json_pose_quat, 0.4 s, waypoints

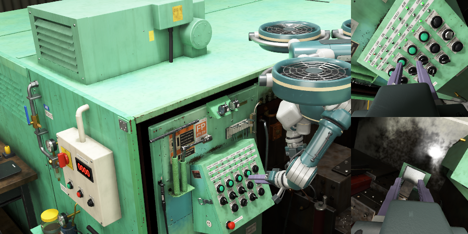R 70 -128 1165, -19 26 -95, 85 -44 -29, 34. L 271 -44 1206, 65 -65 -40, -70 -30 -65, 28. Camera 390 1493 2190, 11 -90 -41, -99 -9 -6
{"right": {"position": [0.070, -0.128, 1.165], "rotation": [0.163, -0.850, -0.501, 0.014], "gripper": 0.034}, "left": {"position": [0.271, -0.044, 1.206], "rotation": [0.001, 0.592, -0.591, 0.548], "gripper": 0.028}}

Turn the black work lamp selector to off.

{"right": {"position": [0.070, -0.128, 1.103]}, "left": {"position": [0.271, -0.044, 1.142], "rotation": [0.001, 0.592, -0.592, 0.547]}}
